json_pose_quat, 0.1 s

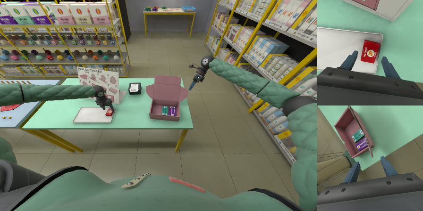R 814 -179 235, -21 35 -91, 90 -29 -32, 61. L 658 505 58, 0 0 -100, -2 -100 0, 70. Base. Head 6 50. Camera 141 11 792, 63 6 -77, 10 -99 0
{"right": {"position": [0.814, -0.179, 0.235], "rotation": [0.209, -0.804, -0.556, -0.011], "gripper": 0.061}, "left": {"position": [0.658, 0.505, 0.058], "rotation": [0.002, 1.000, -0.012, -0.001], "gripper": 0.070}, "base": [0.000, 0.000, 0.000], "head": [0.103, 0.871]}

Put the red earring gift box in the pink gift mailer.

{"left": {"position": [0.658, 0.505, 0.054]}}
